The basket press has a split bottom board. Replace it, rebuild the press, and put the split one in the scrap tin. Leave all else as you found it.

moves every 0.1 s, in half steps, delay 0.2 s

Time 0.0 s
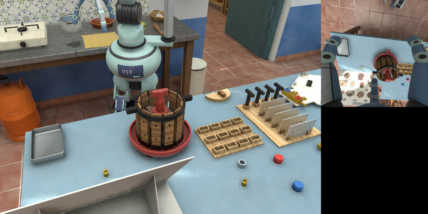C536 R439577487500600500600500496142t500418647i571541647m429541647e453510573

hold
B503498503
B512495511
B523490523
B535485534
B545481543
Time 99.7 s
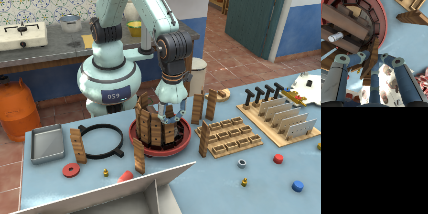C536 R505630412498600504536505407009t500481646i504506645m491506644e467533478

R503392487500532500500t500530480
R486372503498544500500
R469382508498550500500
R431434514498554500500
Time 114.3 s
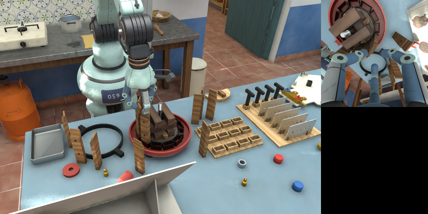C536 R483621416502600504435504424034t500475647i521513646m479513646e454522488

hold
R500510500
R500530500
R500544500
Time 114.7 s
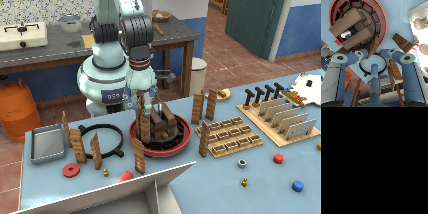C536 R484622416503600504437505422034t500475647i521513646m479513646e454522487

R500550500
R500548500
R500546500
R500532500t500506500i496498500m504497500
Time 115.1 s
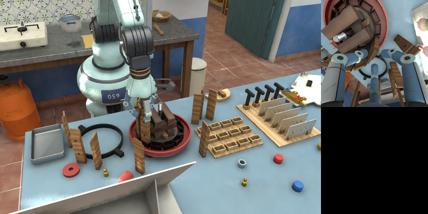C536 R484630416503600504437505422034t500475647i521513646m479513646e455524484

R500514500
Rt500506500i496498500
Rt500506500i496497500m504498500
Rt500506500i496497500m504498500
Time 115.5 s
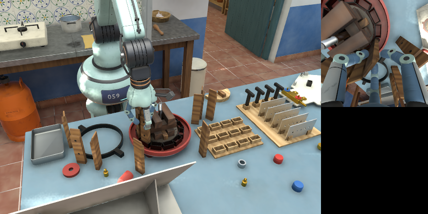C536 R484637416503600504437505422030t500477647i520512646m480512646e456526482

Rt500503500i496497500m504498500
Rt500507496i492495496m508495496
Rt500520488i477486484m523486484
R500492500t500531479i467480471m533479471
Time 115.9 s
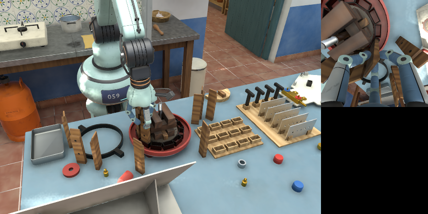C536 R484637416503600504437505422021t500483648i516510647m484510647e456526482

R500472500t500533476i470478470m530478471
R497458497t500534476i476478476m523478477
R494454491t500532478i474479473m526479474
R479462476
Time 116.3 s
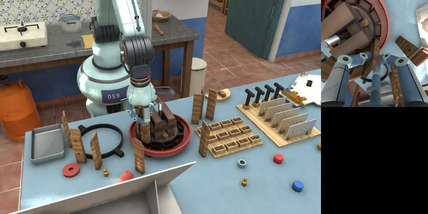C536 R484635416503600504437505422008t500485646i505509642m495509642e456525483

R460474457500502500500
R438498452500516500500
R418524463499536502500
R406542473499548502500
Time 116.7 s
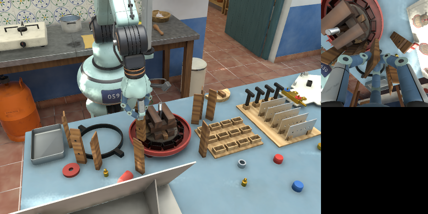C536 R479626411503600504437505423007t500485646i505509642m495509642e453525483

R408552480499554502500
R428554485497550503500
R461546492497536503500
R483532496499522502500
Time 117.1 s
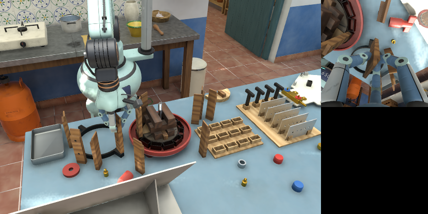C536 R460634405503600503415504447008t500485646i505509642m495509642e447528477

hold
R498502500
hold
hold
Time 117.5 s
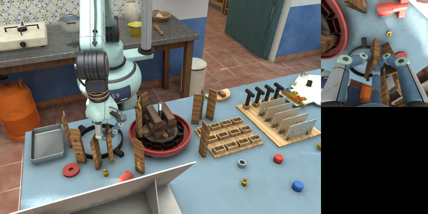C536 R455641403502600501407503464008t500485646i505509642m495509642e446530474

R502508500
R502516500
R500516500501502498500
R500514500
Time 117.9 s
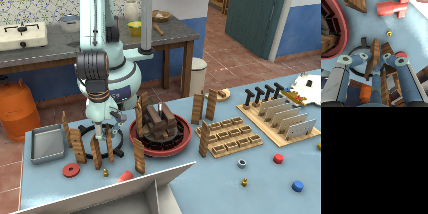C536 R455642403502600501407502464008t500485646i505509642m495509642e446530474

hold
hold
hold
R500500500t500517491i485488489m515488489
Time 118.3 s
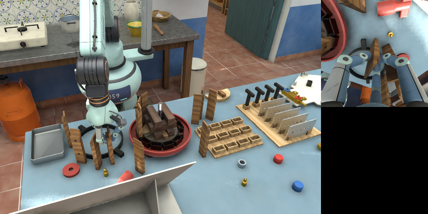C536 R455645403503600502407503465008t500485646i505509642m495509642e446531473

Rt500501500i499500500m501500500
Rt500498500i502501500m498501500
Rt500496500i503502500m497502500
Rt500494499i507502501m493502501
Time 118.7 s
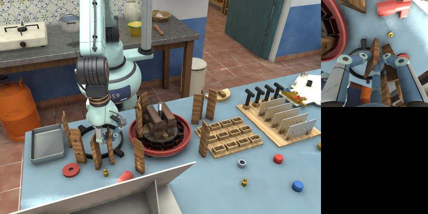C536 R455645403503600501407503465009t500484646i506509642m495509642e446531473

Rt500493500i510502503m490502503
Ri510501503m490501503
Ri508501503m492501503
Ri505501502m495500502
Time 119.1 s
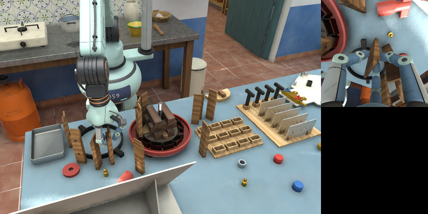C536 R455645403503600501407503465023t500477646i514512644m487512644e446531473

Rm496500501
Ri502500500
hold
Ri501500500
R500486500
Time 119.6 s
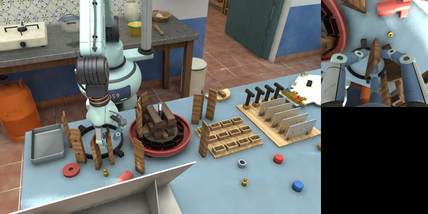C536 R455645403503600501407503465032t500475646i520512646m479512646e446531473

R500460500
R502432501i501500500m499501500
R506414507
R527412526
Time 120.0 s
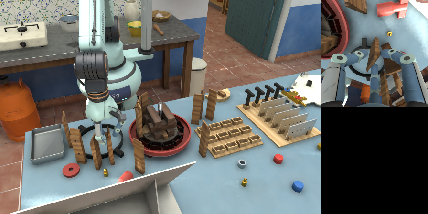C536 R455639403503600501407503465033t500475646i521512647m479512646e446530475

R558426555
R580446577501498498500
R586464585
R572490572
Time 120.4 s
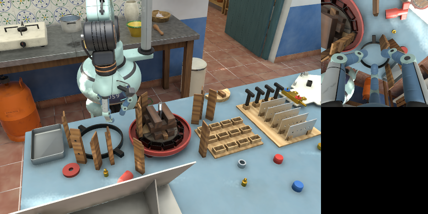C536 R464622411503600501407503464034t500475646i522512646m478513646e447522486

R549514547
R527522524
R510514508
R502504501
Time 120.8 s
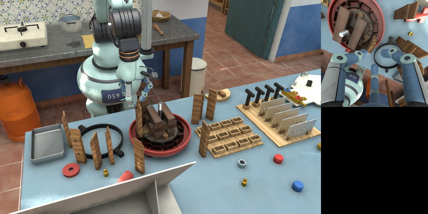C536 R477621425504600501407504464034t500475646i522512646m478513646e450516496

hold
hold
R500522500
R500546500
R500556500
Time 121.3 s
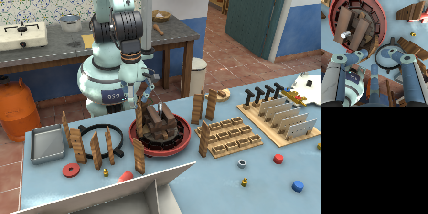C536 R478622425504600502407504464034t500475646i522512646m478513646e450517496

R500556500
R500554502
R500546500t500504500i496498500m504498500
R500528500
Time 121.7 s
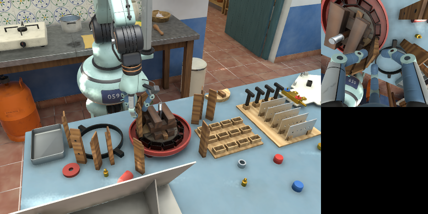C536 R478633425504600502407505464034t500475646i522512646m478513646e452520491

Rt500504500i496498500
Rt500504500i496498500m504498500
Rt500504500i496498500m504498500
Rt500504500i496498500m504498500
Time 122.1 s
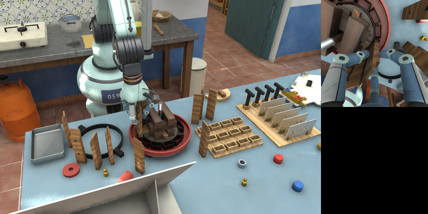C536 R478640425504600502407505464027t500479646i518511647m481511646e453522488

Rt500505500i496497500m504497500
Rt500505498i493495497m506496497
Rt500518490i478487485m521487485
Rt500529481i467480471m533480472
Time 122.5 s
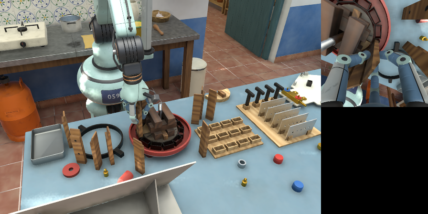C536 R478640425504600502407505464020t500482647i515509647m484510647e453521488

Rt500532477i469479469m531479470
Rt500532478i472479471m528479473
R500496500i472479472
R500482500t500531479
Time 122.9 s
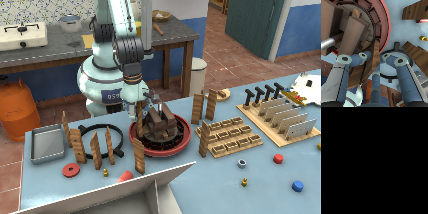C536 R478640425504600502407505464007t500484646i505508642m495508642e453521488

R500466500
R496458499
R486456495
R464466487
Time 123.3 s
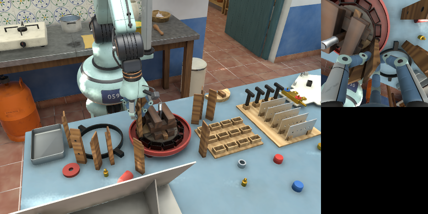C536 R478637425504600502407505464007t500485645i505508642m495508642e452520490

R440478484
R426496511
R423510547
R436518581
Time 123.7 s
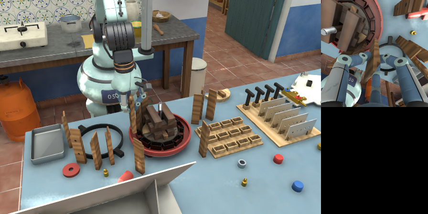C536 R472629424504600501407505464007t500485645i505508642m495508642e449518493

R456522600
R481526612500500502500
R506526612501500504500
R534528601
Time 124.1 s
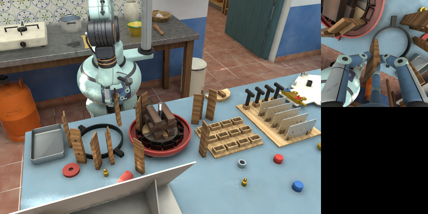C536 R457631436505600501407505464007t500485645i505508642m495508642e444513503

R553532579500500502500
R544538549
R522538521
R507524504
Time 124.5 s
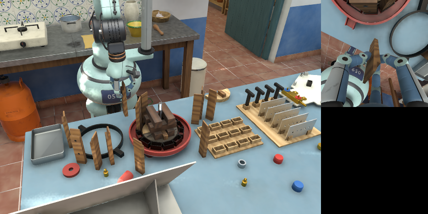C536 R462638460503600501407503464007t500485645i505508642m495508642e444510514

hold
hold
hold
R500508500
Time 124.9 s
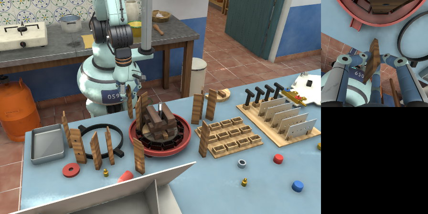C536 R465644463503600501407503464007t500485645i505508642m495508642e445511510

R500516500
R500516500498500500500
R500514500
hold
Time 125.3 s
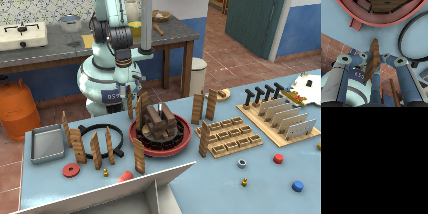C536 R465645463503600501407503464007t500485645i505508642m495508642e446511509

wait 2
R500502500
R500504500
R500504500500500502500
hold
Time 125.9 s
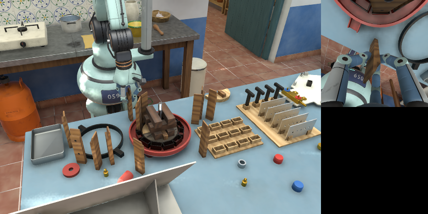C536 R465647463503600500407503464007t500485645i505508642m495508642e447512507

hold
R500500500
R500498500
hold
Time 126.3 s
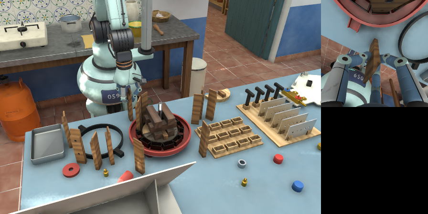C536 R465647463502600501407502464007t500485645i505508642m495508642e447512507

Rm527479473
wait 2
R500500500t500517491i484488488m515488488
Rt500499500i499500500m501500500
Rt500498500i502501500m498501500
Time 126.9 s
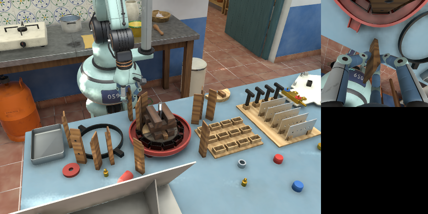C536 R465647463502600501407502464007t500485645i505508643m495508642e447512507

Rt500496500i503502500m497502500
Rt500494500i508503501m493503501
Rt500493500i510503502m490503503
Rt500496501i511502503m490502504
